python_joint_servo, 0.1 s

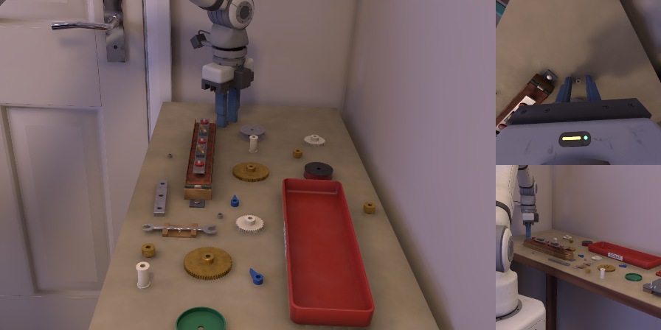R joints -28 45 80 0 56 -100, 619 303 14, 0 0 -100, 79 62 0, 26. Torso joints 435. Base. Camera 367 -687 444, 26 85 -47, 96 -27 5
arm.servo_j([-0.496, 0.777, 1.388, 0.001, 0.975, -1.739])
arm.gripper.move(0.026)
torso.move(0.435)
base.move(0.000, 0.000, 0.000)

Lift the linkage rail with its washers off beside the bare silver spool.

arm.servo_j([-0.496, 0.775, 1.387, 0.001, 0.979, -1.739])
